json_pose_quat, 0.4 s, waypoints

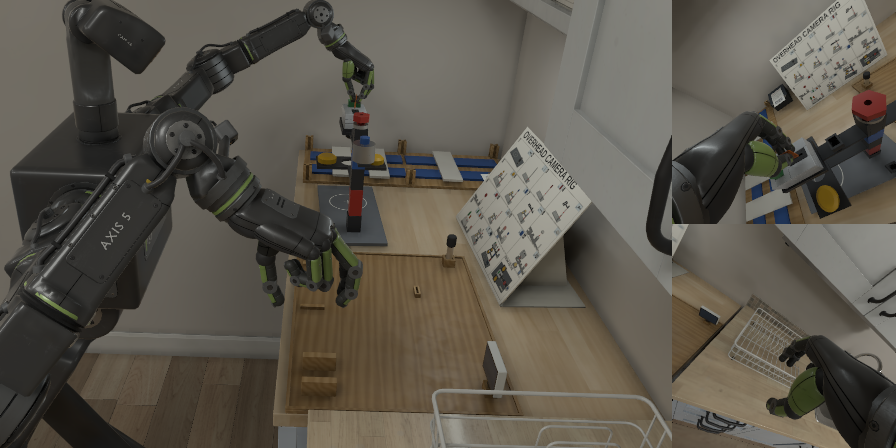R 367 -381 1253, 17 -2 -99, 98 -9 17, 59, tips 15 10 124, 24 84 125, 6 84 125, -10 41 66, -21 39 60. L 471 604 1194, -1 -2 -100, -100 -5 1, 0, tips 15 -41 124, 24 -53 125, 6 -54 125, -10 -42 56, -22 -42 51. Base. Camera 361 -1005 1667, 4 89 -46, 100 -2 5
{"right": {"position": [0.367, -0.381, 1.253], "rotation": [0.064, 0.738, 0.670, 0.057], "gripper": 0.059, "thumb": [0.015, 0.010, 0.124], "index": [0.024, 0.084, 0.125], "middle": [0.006, 0.084, 0.125], "ring": [-0.010, 0.041, 0.066], "little": [-0.021, 0.039, 0.060]}, "left": {"position": [0.471, 0.604, 1.194], "rotation": [0.008, 0.724, -0.690, 0.002], "gripper": 0.000, "thumb": [0.015, -0.041, 0.124], "index": [0.024, -0.053, 0.125], "middle": [0.006, -0.054, 0.125], "ring": [-0.010, -0.042, 0.056], "little": [-0.022, -0.042, 0.051]}, "base": [0.000, 0.000, 0.000]}

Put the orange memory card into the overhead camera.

{"right": {"position": [0.367, -0.382, 1.253], "gripper": 0.060, "thumb": [0.015, 0.009, 0.124]}, "left": {"position": [0.472, 0.602, 1.194], "thumb": [0.017, -0.058, 0.118], "index": [0.022, -0.044, 0.122], "middle": [0.005, -0.047, 0.121], "little": [-0.021, -0.042, 0.051]}}
